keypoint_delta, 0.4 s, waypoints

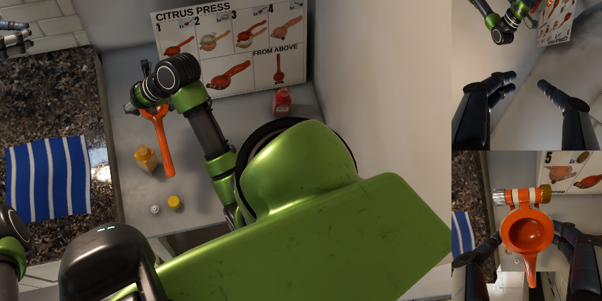R -181 1137 514, -6 98 17, 96 1 27, 69, tips 0 -44 145, 12 44 147, -12 41 147. L -398 831 535, 91 27 31, -40 45 79, 34, tips 0 26 145, 12 -25 146, -12 -25 146. Base. Camera 1347, 0 94 33, 100 0 0

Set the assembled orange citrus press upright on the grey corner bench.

R553618516528505466500503458t500532493i500472495m500475495 L500501499502497497499501504t500499500i500500500m500499500
